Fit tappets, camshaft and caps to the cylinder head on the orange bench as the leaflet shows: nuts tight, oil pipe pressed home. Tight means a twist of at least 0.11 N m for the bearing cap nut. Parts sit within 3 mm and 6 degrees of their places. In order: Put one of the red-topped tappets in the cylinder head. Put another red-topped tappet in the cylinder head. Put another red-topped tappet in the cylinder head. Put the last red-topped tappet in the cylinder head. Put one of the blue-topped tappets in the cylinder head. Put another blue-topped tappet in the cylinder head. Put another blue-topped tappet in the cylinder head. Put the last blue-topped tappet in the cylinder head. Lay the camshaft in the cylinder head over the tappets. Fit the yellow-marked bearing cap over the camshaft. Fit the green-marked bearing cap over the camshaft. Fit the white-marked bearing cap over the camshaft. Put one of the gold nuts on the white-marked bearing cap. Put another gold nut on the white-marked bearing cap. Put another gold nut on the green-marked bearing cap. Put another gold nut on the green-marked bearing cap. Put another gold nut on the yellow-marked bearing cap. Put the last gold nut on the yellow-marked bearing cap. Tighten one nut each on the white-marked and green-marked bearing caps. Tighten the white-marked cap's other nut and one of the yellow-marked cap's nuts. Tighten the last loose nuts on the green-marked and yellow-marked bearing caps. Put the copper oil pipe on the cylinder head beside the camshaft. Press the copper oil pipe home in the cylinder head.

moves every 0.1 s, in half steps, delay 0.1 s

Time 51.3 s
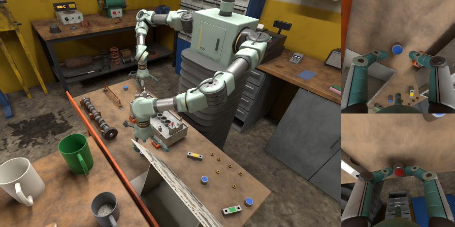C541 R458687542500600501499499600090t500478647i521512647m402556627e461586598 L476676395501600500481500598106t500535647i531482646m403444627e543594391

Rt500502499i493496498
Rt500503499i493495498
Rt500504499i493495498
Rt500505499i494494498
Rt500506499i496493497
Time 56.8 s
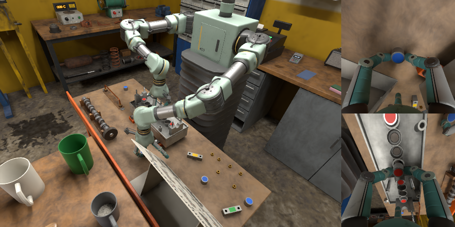C541 R491656445501600499400501499088t500479647i520511647m402556627e452576500 L476687394500600500482500598091t500524646i521487647m403444627e542601394

Lt500496499i496506498
hold
hold
R502504504503500500500
R502512504507500501500
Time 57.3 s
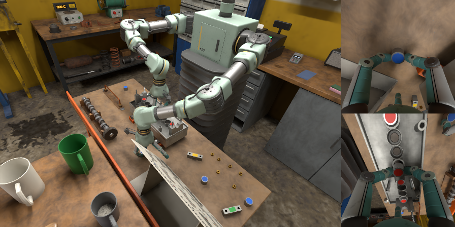C541 R491656445501600499400501499088t500479647i520511647m402556627e452576500 L476687394500600500482500598091t500524646i521487647m403444627e542601394

R503518503
R502518501506498502500
R502514501502492501500
R502508501502484501500
R500504500500476500500
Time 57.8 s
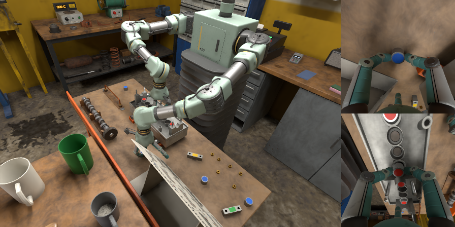C541 R491660445501600503400501497088t500479647i520511647m402556627e453578497 L476687394500600500482500598091t500524646i521487647m403444627e542601394

R500502500500470500500
R499502502499466502500
R499504502499466502500
R502506501500476500500
R502510501
